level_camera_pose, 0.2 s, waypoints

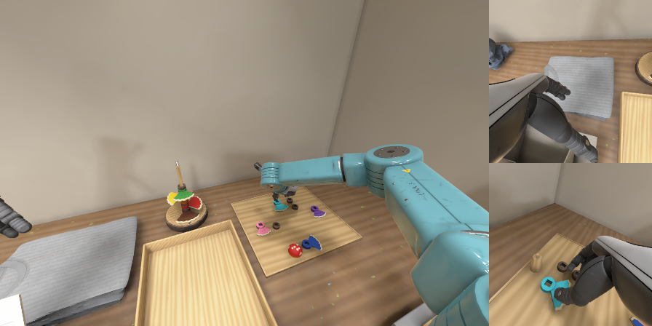R 150 466 584, -12 93 35, 93 -2 38, 23, tips 15 20 124, 15 73 125, 6 44 74. L -389 246 227, 50 86 -2, 78 -47 -41, 96, tips 15 12 123, 21 -106 124, 4 -106 125. Base. Head -36 28. Camera 531, 0 47 88, 100 0 0
R538616396488593535593498538023t500500500i500500500m500500500 L403562307550586498578453459096t500500500i500500500m500500500 B500500500 E500500

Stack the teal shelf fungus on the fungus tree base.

R536620399489593536593497538023i500499500
